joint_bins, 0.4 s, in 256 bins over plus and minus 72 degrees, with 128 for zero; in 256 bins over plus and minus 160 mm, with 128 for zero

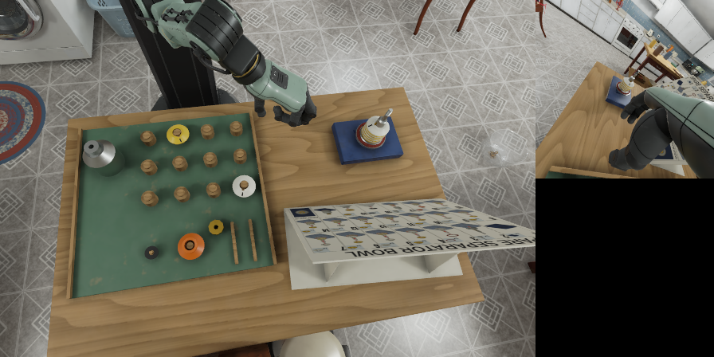R joints -25 9 117 28 -98 -39, 461 292 135, 1 1 -100, 27 96 1, 67, tips 19 13 149, 31 99 150, 9 99 150, -13 48 79. Torso joints 737. Base. Camera 821 172 707, -34 11 -94, 15 99 6

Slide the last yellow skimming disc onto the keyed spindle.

150 115 135 137 124 111 150 128 128 128 128 128 128 128 128 128 128 128 128 128 128 128 128
